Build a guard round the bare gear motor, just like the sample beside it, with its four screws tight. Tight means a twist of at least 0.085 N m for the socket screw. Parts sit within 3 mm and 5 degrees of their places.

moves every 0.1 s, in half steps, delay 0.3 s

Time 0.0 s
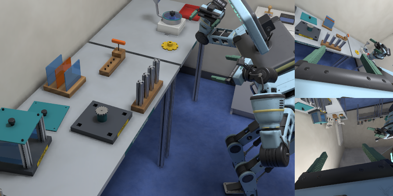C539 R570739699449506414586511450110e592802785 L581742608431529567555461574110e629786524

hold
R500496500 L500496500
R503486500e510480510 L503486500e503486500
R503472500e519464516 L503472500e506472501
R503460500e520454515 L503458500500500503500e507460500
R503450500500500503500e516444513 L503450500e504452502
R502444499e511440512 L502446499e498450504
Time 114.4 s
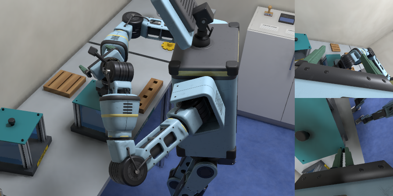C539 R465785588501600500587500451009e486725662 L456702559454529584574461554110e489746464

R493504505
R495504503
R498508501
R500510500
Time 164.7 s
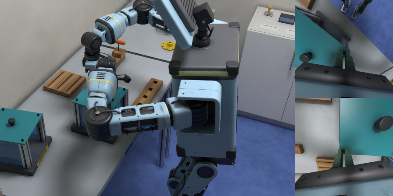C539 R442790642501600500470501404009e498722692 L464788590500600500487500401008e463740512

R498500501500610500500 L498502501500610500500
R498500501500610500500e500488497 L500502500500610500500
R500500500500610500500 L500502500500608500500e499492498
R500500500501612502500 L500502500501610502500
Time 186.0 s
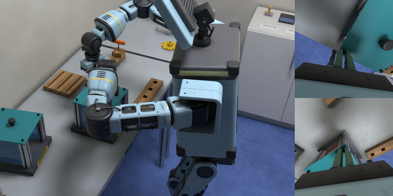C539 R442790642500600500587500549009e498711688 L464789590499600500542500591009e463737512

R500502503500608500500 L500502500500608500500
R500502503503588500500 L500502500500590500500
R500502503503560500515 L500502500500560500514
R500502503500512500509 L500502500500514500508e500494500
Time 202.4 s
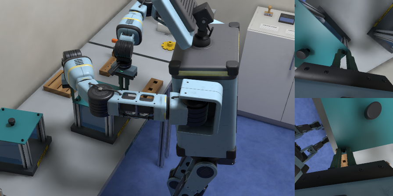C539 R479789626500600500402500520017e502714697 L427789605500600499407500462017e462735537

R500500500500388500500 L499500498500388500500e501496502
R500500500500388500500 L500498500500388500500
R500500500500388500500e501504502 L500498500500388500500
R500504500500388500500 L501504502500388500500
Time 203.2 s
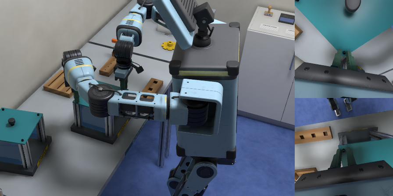C539 R479789626500600501489501401017e502718698 L427789606500600499547500411017e462736537

R500500500500388500500e501506502 L500500500501388502500e502500499
R500500500500400500500 L500500500500400500500
R500500500500422500500 L500500500500422500500
R500502500499450498500 L500502500500450500500
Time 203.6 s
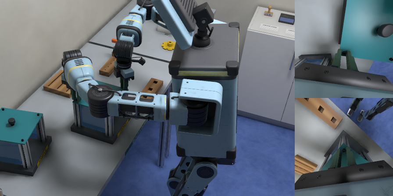C539 R479789627500600501566500425017e502720698 L427789605499600500597501475017e462736536

R500500500500478500500 L500500500500478500500
hold
hold
hold
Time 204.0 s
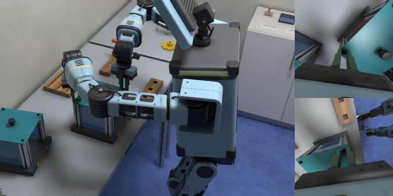C539 R478789626500600500590500457017e502721698 L427789606499600500599501515017e463736537

hold
hold
L500502500
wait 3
R500500500500524500483 L500500500500524500483
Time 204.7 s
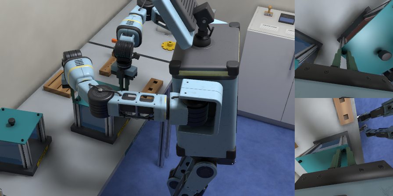C539 R479789626500600501590500457017e502720698 L427789605500600500599501515017e463736536

R500500500500550500500e499492498 L500500500500550500500
R500500500500578500500 L500500500500578500500e498492501
R500500500500598500500 L500500500500600500500
R500500500500608500500 L500500500500608500500
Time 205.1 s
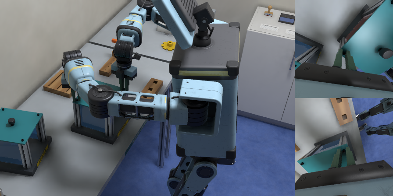C539 R479789626500600501581500441009e502720698 L427789605499600500600500497009e462736536

R500500500500612500500e499492498 L500500500500612500500
R500500500500612500500 L500500500500612500500
R500500500500612500500e500490497 L500500500500612500500e500494503
R500500500500612500500 L498500501500610500500
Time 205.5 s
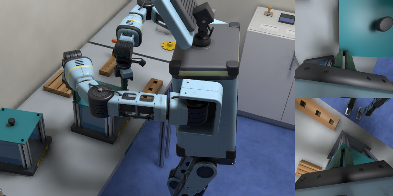C539 R479789627500600501517501401008e502719698 L427789605499600500569500428009e462736536

R499500498500612500500e500490497 L498500501500612500500
R500500500500610500500 L500500500500612500500
R500500500500612500500 L500500500498612501500
R500500500500612500500e500490497 L498500501500612500500e500494503
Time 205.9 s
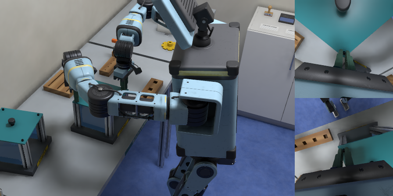C539 R479789627500600501438501421008e502717697 L427789605500600500493500400009e462735536

R500500500500612500500 L498500501500612500500
R499500498500610500500e499488496 L500500500500610500500
R500500500500612500500 L501500502500610500500
R500500500500612500500 L501500502500612500500
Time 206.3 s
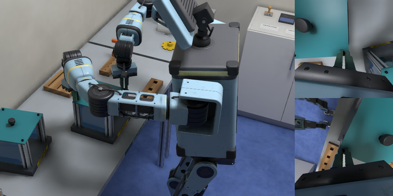C539 R479789627500600501400501493008e502715697 L427789605500600499421499438009e462735536

R500500500501612502500e502488496 L500500500500612500500e501496502
R500500500501612502500 L500500500500612500500
R500500500500610500500e501486494 L498500501500612500500
R500500500500610500500 L500500500500612500500
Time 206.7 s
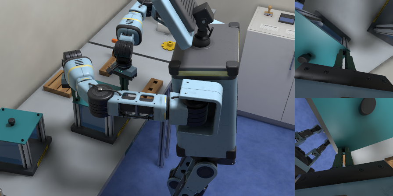C539 R479789626500600501427500569008e502713696 L427789605500600499401500516009e462735536

R498500501500612500500 L500500500500612500500
R498500501500614500500e501488494 L500500500500612500500e500494500
R498500501500612500500 L500500500500612500500
R500500500501610502500 L500500500500612500500
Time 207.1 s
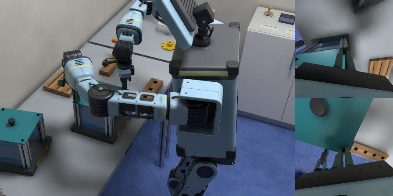C539 R479789626501600500512499599008e502711695 L427789605500600499455500589009e462735536

R500500500501612502500e500484493 L500500500500612500500
R500500500500614500500 L500500500500612500500
R500500500500608500500 L500500500500608500500e500494500
R498500501500588500500 L498500501500590500500
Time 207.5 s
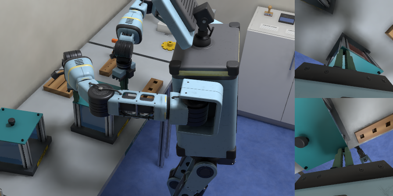C539 R479789626500600501575499566008e502708694 L427789605499600499525501597009e462735536

R500500500500560500514 L500500500500560500515
R500500500500512500509 L500500500500510500508
R500500500500464500500e499498498 L500500500500464500500
R500502500500424500500 L500500500500424500500
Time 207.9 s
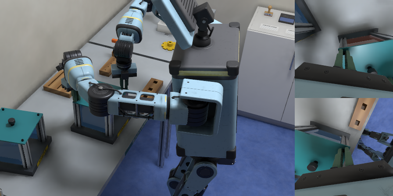C539 R479790627501600500600499508014e503706693 L427789605499600499578501562016e462734536

R500500500500400500500 L500500500500400500500e500498500
R500500500500390500500 L500500500500390500500
R500500500500388500500e498512504 L500500500500388500500
R500500500500388500500 L500502500500388500500
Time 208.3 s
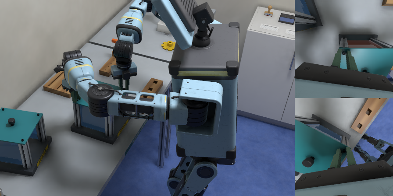C539 R479790626501600500585499553017e502707694 L427790605500600499541501591017e462735536

R500500500500390500500 L500500500501390502500e500496500
R500500500500388500500 L500498500501388502500
R500500500500388500500e500508503 L500498500500388500500
R500502500500388500500 L500504500499388498500
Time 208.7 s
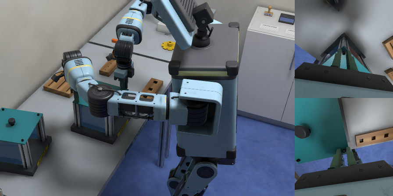C539 R478790627500600501519499598017e502710695 L427790605499600499460500592017e462735536

R500500500500388500500 L500500500500388500500e500498503
R500498500500388500500 L500498500501388502500
R500500500502390499500 L500498500500390500500
R500502500502388499500e497508500 L500502500500388500500
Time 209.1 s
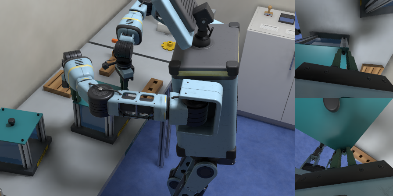C539 R478790627500600500439500579017e502713696 L427790605500600499405500532017e462735537

R499500498500388500500 L498500501500388500500
R500500500500388500500 L500500500500388500500e499496498
R501502502500388500500e500506503 L502502499500388500500
R500500500500388500500 L500500500501388502500
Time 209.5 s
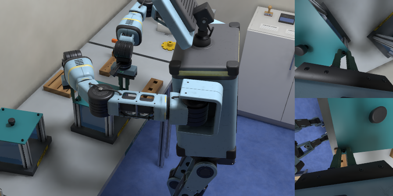C539 R478790626500600501400500499017e502715697 L427789606500600499418499443017e462735537

R500498500500388500500 L500498500501388502500
R500500500499390498500e500508503 L500502500500388500500
R500500500499390498500 L500500500500388500500e501498502
R500500500500388500500 L500500500500388500500
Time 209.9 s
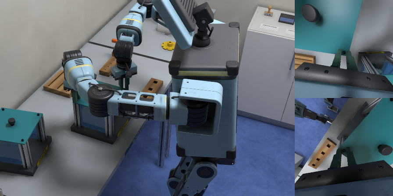C539 R478790626500600501427501432017e502717697 L427789605499600499477499403017e462735536

R500500500500388500500 L500498500501388502500
R500502500500388500500e498508501 L502504499500388500500e499502498
R500500500500388500500 L500500500500388500500
R500500500500386500500 L498498501500388500500
